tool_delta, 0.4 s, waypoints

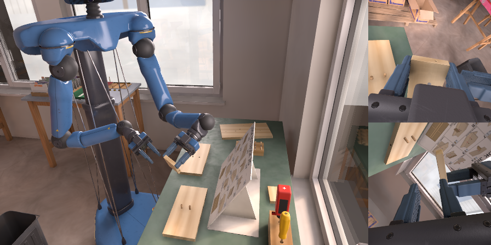R -169 662 979, 67 31 -68, 73 -48 49, 34. L -88 640 917, -69 47 -56, -71 -27 65, 60. Base. Camera 1648, -3 46 89, 100 6 0

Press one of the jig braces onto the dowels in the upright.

R508523503492499496500 L500501501500500500490 B500500500
